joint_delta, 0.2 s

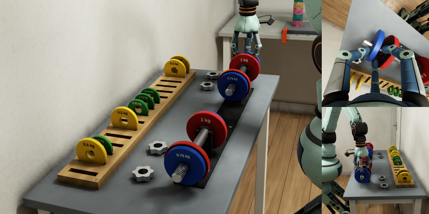R joints 51 22 105 10 47 -147, 286 -370 120, 0 0 -100, 0 100 0, 33, tips 0 -24 147, 23 12 146, -21 10 146. Torso joints 245. Base. Camera 0 1163 635, 35 -84 -42, -93 -36 -6

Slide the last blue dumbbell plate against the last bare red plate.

R510491474496536497525t500489500i513509500m486510500 B500500500
